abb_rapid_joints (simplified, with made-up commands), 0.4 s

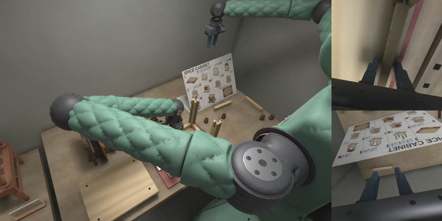R joints 103 51 -107 95 97 -83 43, 833 -331 373, 0 0 -100, -1 100 0, 34. L joints 89 37 -124 121 70 -61 0, 567 113 77, 0 1 -100, 100 0 0, 34. Torso joints 738. Base. Camera 28 512 998, 57 -36 -74, -53 -85 1
T_ROB_R: MoveAbsJ [103.5,50.9,-106.5,95.4,97.5,-82.8,42.5], v10, fine, tool0;
T_ROB_R: g_MoveTo 34.0;
T_ROB_L: MoveAbsJ [89.4,37.1,-124.2,121.2,69.5,-61.4,-0.2], v10, fine, tool0;
T_ROB_L: g_MoveTo 34.2;
Set_torso [737.9];
Set_base [0.0,0.0,0.0];

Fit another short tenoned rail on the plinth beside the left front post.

T_ROB_R: MoveAbsJ [103.7,51.0,-106.8,95.6,97.6,-82.6,42.6], v10, fine, tool0;
T_ROB_L: MoveAbsJ [95.6,39.4,-121.7,126.1,75.8,-65.1,-1.0], v300, fine, tool0;
